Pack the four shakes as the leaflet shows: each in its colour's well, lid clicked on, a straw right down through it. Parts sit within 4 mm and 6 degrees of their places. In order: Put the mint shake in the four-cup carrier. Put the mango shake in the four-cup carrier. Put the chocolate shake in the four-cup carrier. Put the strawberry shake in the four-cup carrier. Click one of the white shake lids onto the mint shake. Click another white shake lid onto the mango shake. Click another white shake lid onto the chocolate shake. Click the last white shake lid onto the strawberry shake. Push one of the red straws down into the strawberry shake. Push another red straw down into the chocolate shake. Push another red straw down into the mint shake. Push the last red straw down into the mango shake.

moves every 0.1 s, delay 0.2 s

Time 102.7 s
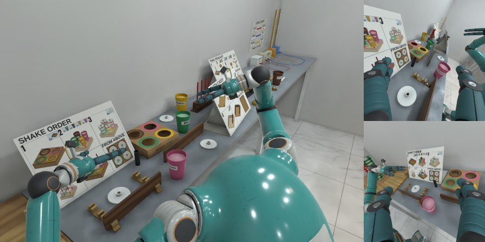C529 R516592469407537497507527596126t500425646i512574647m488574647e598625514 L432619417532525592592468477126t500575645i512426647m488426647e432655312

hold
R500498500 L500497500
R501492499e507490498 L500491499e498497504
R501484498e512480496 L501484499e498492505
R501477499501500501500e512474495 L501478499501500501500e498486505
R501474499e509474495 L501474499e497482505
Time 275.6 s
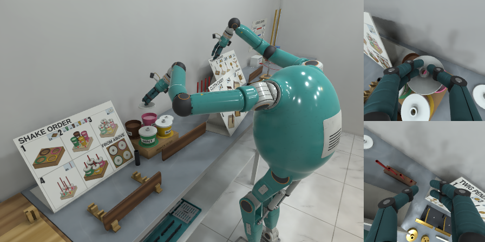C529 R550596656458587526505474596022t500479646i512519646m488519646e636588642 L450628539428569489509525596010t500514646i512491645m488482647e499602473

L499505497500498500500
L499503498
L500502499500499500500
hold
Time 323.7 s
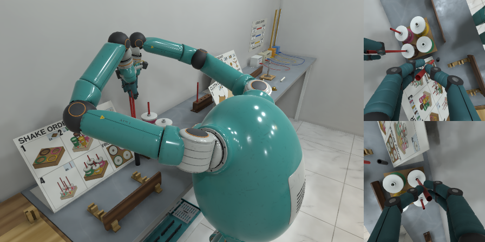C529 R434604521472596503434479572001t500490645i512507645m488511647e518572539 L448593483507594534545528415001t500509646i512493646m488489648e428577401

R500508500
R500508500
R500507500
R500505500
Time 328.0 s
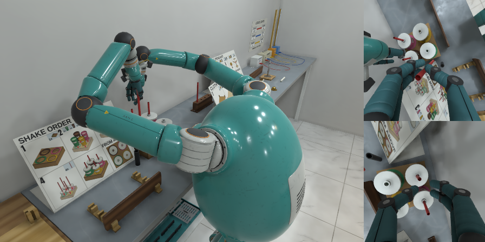C529 R441618529473596505441480578022t500480645i512519646m488519647e526579548 L453595496509594534539528412001t500509646i512493646m488489648e431578414

R535494537500517500500 L508509519501503500500
R535495537500517500500 L505512511
R535496538500517500500 L502512505
R536495539500517500500 L501510503
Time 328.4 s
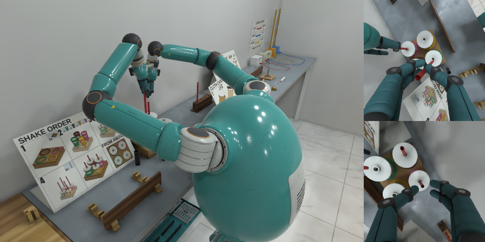C529 R455615545475596512463479590022t500480645i512519646m488519647e540578556 L457599505511594534535528411001t500509646i512493646m488489648e433579422

R536496538500517500500 L500506501
R536498538500517500500 L500504500
R535499538500517499500
R535499538500517499500e530496504 L500501500
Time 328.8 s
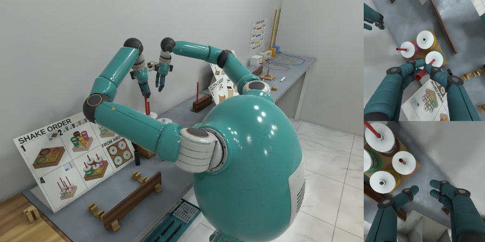C529 R471614562478596518487479597022t500480645i512519646m488519647e556577561 L457602506511593534535528411001t500509646i512493646m488489648e433581422

R535501539500517500500e530496503 L500501500
R536501539500517500500
R535504538500517500500
R535504538501517500500
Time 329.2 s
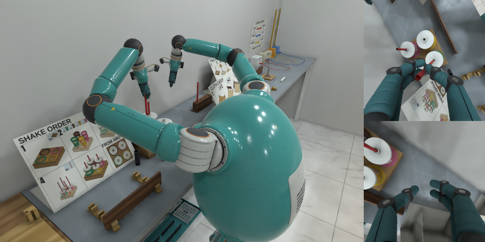C529 R486614579483596522512480597022t500480645i512519646m488519647e568576563 L457602506511593534535528411001t500509646i512493646m488489648e433581422

R535504539501517500500
R536505539500517500500
R535506538500517500500
R535506538501517499500
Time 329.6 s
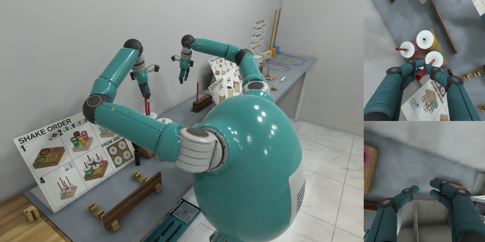C529 R501616596489596526536480591022t500480645i512519646m488519647e578577563 L457602506511593534535528411001t500509646i512493646m488489648e433581422

R533506536501516500500
R530505533500514500500
R523504526500511500500
R516503518501508500500
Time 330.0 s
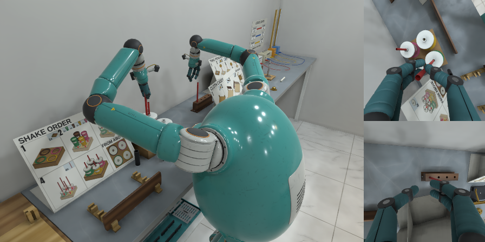C529 R515618612496596528557480580022t500480645i512519646m488519647e583578563 L457602506511593534535528411001t500509646i512493646m488489648e433581422

R510502511501506500500
R506501507
R504500504500502500500
R503500503
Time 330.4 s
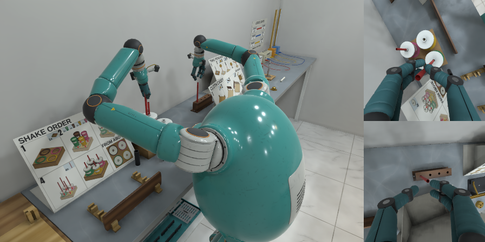C529 R520619618498596528564479574022t500480645i512519646m488519647e584578563 L457602506511593534535528411001t500509646i512493646m488489648e433581422

hold
R500500501
hold
R500500500
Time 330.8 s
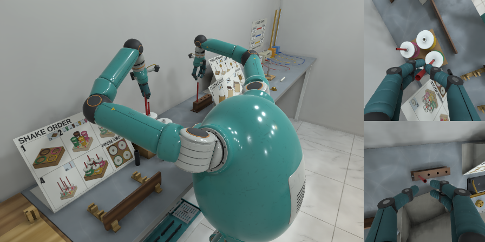C529 R521619619498596528565479574022t500480645i512519646m488519647e584578563 L457602506511593534535528411001t500509646i512493646m488489648e433581422

R500500500500501500500
hold
hold
R499504502 L500502500
R499508504500500499500 L499505500
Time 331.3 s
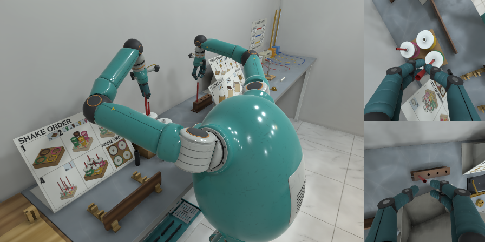C529 R521619619499596528565479573022t500480645i512519646m488519647e584578563 L457602506511593534535528411001t500509646i512493646m488489648e433581422

R498514506501500499500 L499507500
R497519507 L499508500
R498522506 L500509500
R499521504 L500509500
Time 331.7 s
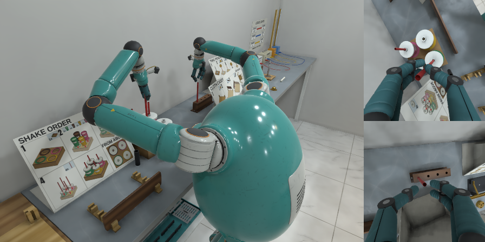C529 R520625621499596529565478573022t500480645i512519646m488519647e583580564 L457605506511593534535528411001t500509646i512493646m488489648e433583421

R499520502e500503501 L500507500
R499520501t500504500i500496500m500495500 L500505500
R500515501t500505500m500494500 L500503500
R500511501t500505500i500495500m500494500
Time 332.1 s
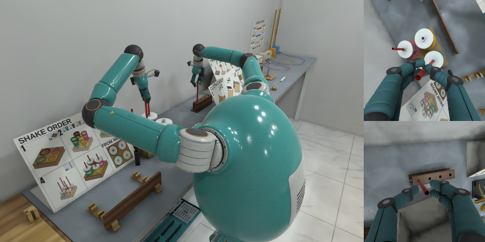C529 R520634622499596529565478573020t500481645i512518646m488518647e583583564 L457608506511593534535528411001t500509646i512493646m488489648e432585421

Rt500505500i500495500m500494500
R500502500t500505500i500495500m500494500
Rt500505500i500495500m500494500
Rt500505500i500495500m500494499
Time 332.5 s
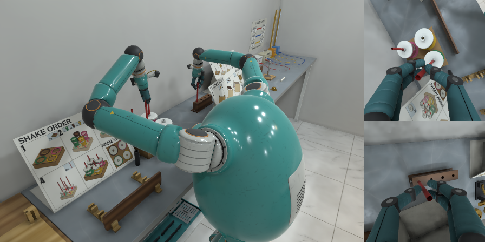C529 R520637623499596529565478573007t500487646i512512647m488511647e583584564 L457609506511593534535528411001t500509646i512493646m488489648e432585421

Rt500500499i500495500m500499499
Rt500499499i500495500
Rt500503499i500499500m500496499
Rt500505499i500500499
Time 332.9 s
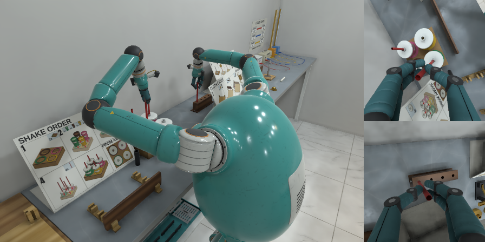C529 R520637623499596529565478573003t500488646i512507647m488510647e583584564 L457609506511593534535528411001t500509646i512493646m488489648e432585421

Rm500496499 L500501500
L500504500
Rm500495498 L500509500
L500517501
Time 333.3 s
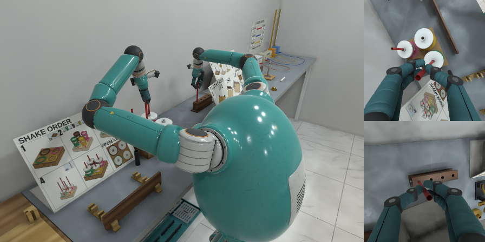C529 R520637623499596529565478573001t500489646i512507646m488510648e583584564 L457609506511593534535528411001t500509646i512493646m488489648e432585421

L500524501
L500529500
L500530500e497514495
L500529500
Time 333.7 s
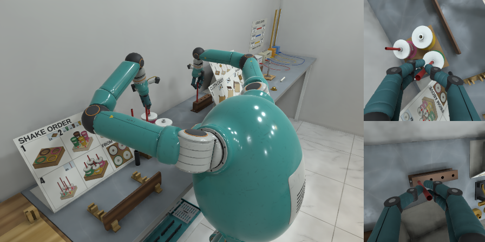C529 R520637623499596529565478573001t500489646i512507646m488509648e583584564 L457619506511594534535528411001t500509646i512493646m488489648e431591420

L500528500
L500523500499501500500
L500516500
L500511500500500500500
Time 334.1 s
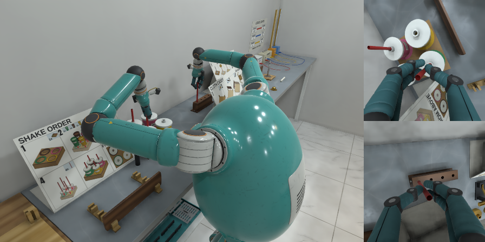C529 R520637623499596529565478573001t500489646i512507646m488509648e583584564 L457630506511594533535528410001t500509646i512493646m488489648e430597418

L500510500
L500509500
L500508500t500498499m500505498
L500505500t500499500m500502500
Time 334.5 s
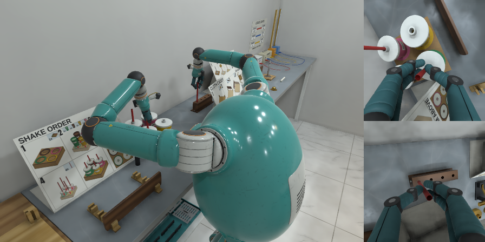C529 R520637623499596529565478573001t500489646i512507646m488509648e583583564 L457635506511594533535528410001t500509646i512493646m488489648e430599418

Lt500501500i500499500m500499500
Lt500502500i500497500m500498500
Lt500504500i500496500m500497500
Lt500505500i500495500m500496500
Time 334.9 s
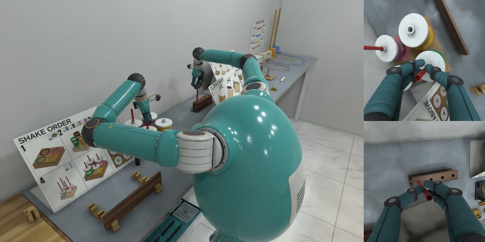C529 R520637623499596529565478573001t500489646i512507646m488509648e583583564 L457636506511594533535528410003t500510646i512492646m488488648e430600418

L500500500t500509499i500491500m500492499
Li500492501m500494499
Lt500505500i500494501
Lt500502500m500499499
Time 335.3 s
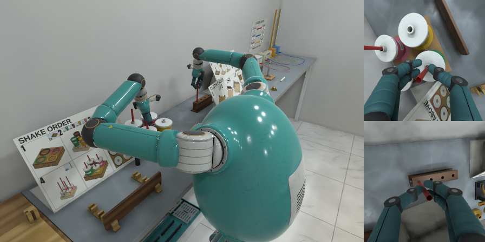C529 R520637623499596529565478573001t500489646i512507646m488509648e583583564 L457636506511594533535528410018t500518645i512484646m488482647e430600418

Li500498500
L500499500
R500496500 L500493500
R500491500 L500485500
R500483500 L500475500
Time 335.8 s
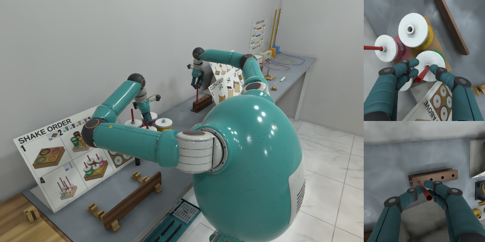C529 R520636623499596529565478573001t500489646i512507646m488509648e583583564 L457635506511594533535528410022t500520645i512481647m488481646e430600418

R500477500 L499468499t500505500i500495500m500496500
R500470500 L497467497500499500500t500513500i500487500m500487500
R499468499 L494475493501497499500t500520500i500480500m500480500
R498469497 L490484489503492498500t500519500i500481500m500481500
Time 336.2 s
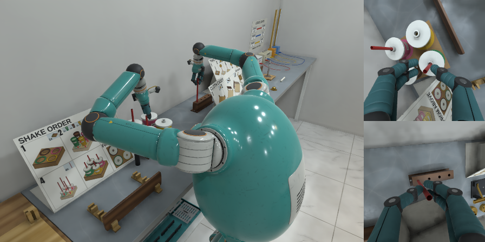C529 R520627623499596529565478573001t500489646i512507646m488509648e582581564 L456623505511594533535528411032t500525645i512476647m488476646e430593419

R496474493500499499500 L488492486504487498500m500487500
R494480488500496499500 L486497484504484498500
R492486483500492500500 L486500483505483497500e492501471
R489490477499488500500 L485501482505483497500
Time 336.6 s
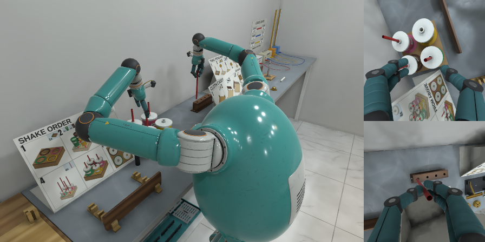C529 R518615620499596529563478575001t500489646i512507646m488509648e580577563 L451618500507592540551531419068t500543645i512458647m488458647e428592410

R486493470499486500500 L485500482505484497500
R483494464500483500500 L486500483505484497500
R481493461500482500500 L488500485505485497500
R481493460499482500500 L491501489503489498500
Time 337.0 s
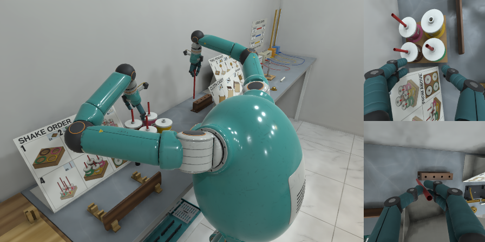C529 R512611607493596528546478586001t500489646i512507646m488509648e583576562 L445618492500588548570534437069t500544645i512458647m488457647e425593398

R480493460499481500500 L494501494502494499500
R480493460499481500500e497495499 L497500497501497500500
R480493459499481500500e495494499
R480492460499481500500e494494499
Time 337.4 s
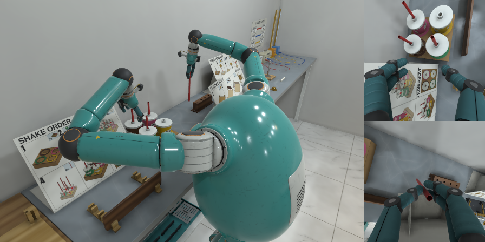C529 R504608589486596525520478595001t500489646i512507646m488509648e583574562 L442618489496586551577535447069t500544645i512458647m488457647e425594392

R480494460499481500500e489499501
R480492460500481500500e489497500
R480493460499481500500e486497500
R480492460499481500500
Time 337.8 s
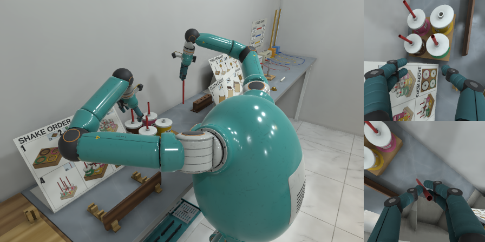C529 R496605572479596520493478597001t500489646i512507646m488509648e579573562 L442618489496586551577535447069t500544645i512458647m488457647e425594392

R480494459499481500500
R480492459500481500500
R480492460500481500500
R480493460499481500500
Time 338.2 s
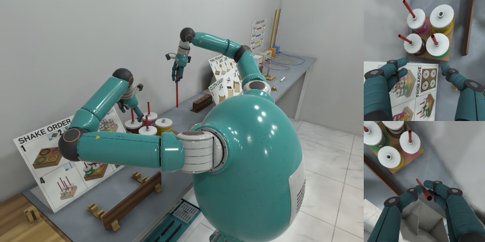C529 R487602554475596513465478591001t500489646i512507646m488509648e571572562 L442618489496586551577535447069t500544645i512458647m488457647e425594392

R480493461499481500500
R481493463500482500500
R483494465500484501500e477495494
R486495470499486501500e482496495
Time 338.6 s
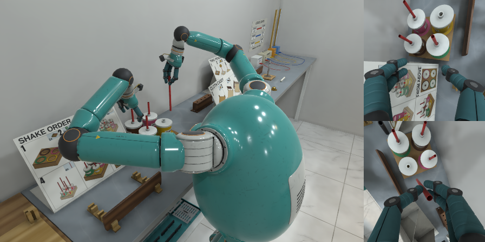C529 R479599537472596506441479578001t500489646i512507646m488509648e559571560 L442618489496586551577535447069t500544645i512458647m488457647e425594392

R489498477499489500500e484498496
R491504484499493500500e487501497
R494507489500496500500
R497509493
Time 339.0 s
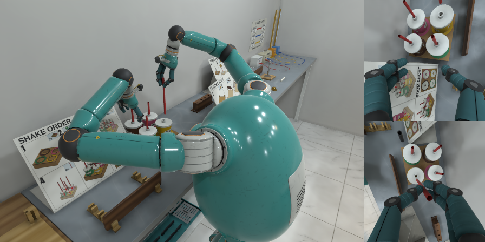C529 R474598526472596500429479568001t500489646i512507646m488509648e552570558 L442618489496586551577535447069t500544645i512458647m488457647e424594392

R499511497
R499507499
R500504500
R500503500
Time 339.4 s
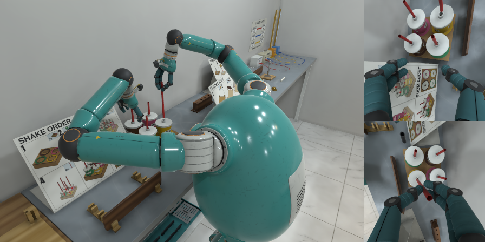C529 R473602524472596500428479567001t500489646i512507646m488509648e551571558 L442618489496586551577535447069t500544645i512458647m488457647e425594392

hold
R500501501
hold
hold
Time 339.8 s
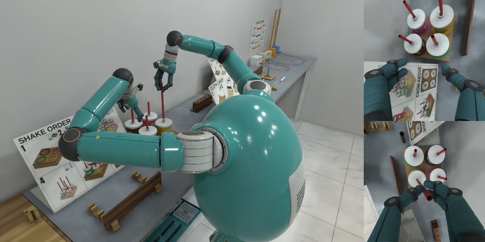C529 R473603524472596500428479567001t500489646i512507646m488509648e551571558 L442618489496586551577535447069t500544645i512458647m488457647e425594392

hold
R500501501
R500502503
R500505503
R500506503
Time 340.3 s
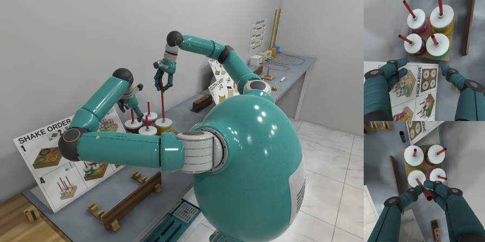C529 R473603525472596500428479567001t500489646i512507646m488509648e552572559 L442618489496586551577535447069t500544645i512458647m488457647e425594392

R500507502
R500507500
R500508499
R500508500
